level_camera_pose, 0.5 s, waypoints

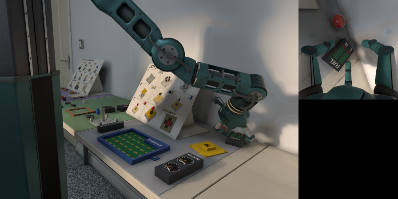R 345 276 731, 46 70 55, 89 -36 -28, 79, tips 0 -48 153, 42 24 152, -42 24 152. Base. Camera 1122, 1 22 98, 100 -3 0
R586569433546570555589464472079t500500500i500500500m500500500 B500500500

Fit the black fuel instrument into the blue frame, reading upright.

R586571433546569556589464472076t500503500i498499500m502499500
